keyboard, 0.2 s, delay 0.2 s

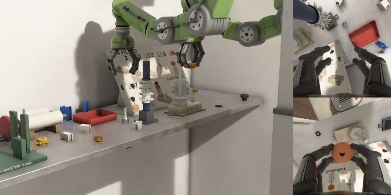R 188 259 1966, 0 100 1, -85 1 -53, 37, tips 19 -26 146, 18 27 145, -18 28 145, -18 -27 146. L -96 271 1832, 0 100 0, -96 0 -27, 60, tips 18 38 147, 18 -38 147, -18 -37 147, -18 37 147. Base. Camera 466, 0 20 98, 100 0 0

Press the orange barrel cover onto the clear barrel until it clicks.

R> a13 r3 s17 q4 x15
